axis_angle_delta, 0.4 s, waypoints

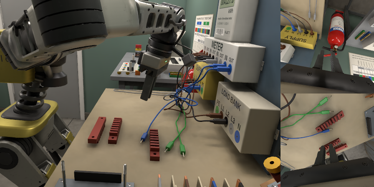R 356 -201 140, -21 9 -97, -40 -92 0, 13. L 483 326 266, 64 -5 -77, 8 100 0, 21. Base. Camera 306 -764 334, 5 95 -32, 100 -4 4

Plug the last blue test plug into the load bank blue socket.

right position: -0.5 -0.8 -2.5; rotation: 0.02 0.13 0.99 29.3
left position: 0.0 0.0 0.0
base: 0.0 0.0 0.0
